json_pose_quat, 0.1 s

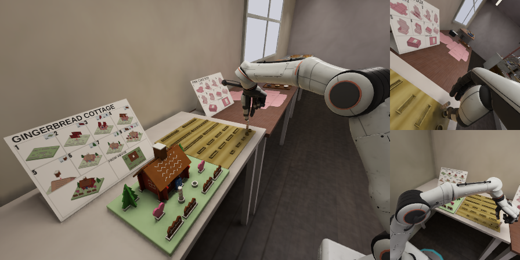R 587 -507 97, 0 -5 -100, 2 -100 5, 29, tips 21 41 176, 34 92 178, 9 92 177, -14 57 94, -30 55 85. Base. Camera 316 404 482, 51 -73 -46, -83 -55 -5
{"arm": {"position": [0.587, -0.507, 0.097], "rotation": [0.024, 1.000, 0.008, -0.002], "gripper": 0.029, "thumb": [0.021, 0.041, 0.176], "index": [0.034, 0.092, 0.178], "middle": [0.009, 0.092, 0.177], "ring": [-0.014, 0.057, 0.094], "little": [-0.030, 0.055, 0.085]}, "base": [0.000, 0.000, 0.000]}

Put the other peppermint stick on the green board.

{"arm": {"position": [0.588, -0.512, 0.093], "rotation": [0.029, 1.000, 0.007, 0.000], "thumb": [0.021, 0.042, 0.177], "ring": [-0.014, 0.058, 0.093], "little": [-0.030, 0.055, 0.084]}}
